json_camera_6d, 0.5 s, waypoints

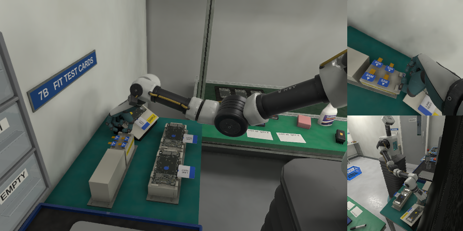R -204 66 892, -5 92 39, -98 -12 16, 8, tips 18 31 106, 18 63 108, 6 43 74, -10 40 66, -22 39 60. Base. Camera 594, 4 -86 -51
{"arm": {"position": [-0.204, 0.066, 0.892], "rotation": [-0.198, 0.371, -0.908, -0.979, -0.125, 0.162], "gripper": 0.008, "thumb": [0.018, 0.031, 0.106], "index": [0.018, 0.063, 0.108], "middle": [0.006, 0.043, 0.074], "ring": [-0.010, 0.040, 0.066], "little": [-0.022, 0.039, 0.060]}, "base": [0.000, 0.000, 0.000]}

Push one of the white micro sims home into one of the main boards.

{"arm": {"position": [-0.203, 0.067, 0.894], "rotation": [-0.198, 0.371, -0.907, -0.979, -0.125, 0.162], "gripper": 0.008, "thumb": [0.018, 0.030, 0.106], "index": [0.017, 0.063, 0.108], "middle": [0.006, 0.043, 0.075], "ring": [-0.010, 0.040, 0.067], "little": [-0.021, 0.039, 0.060]}, "base": [0.000, 0.000, 0.000]}
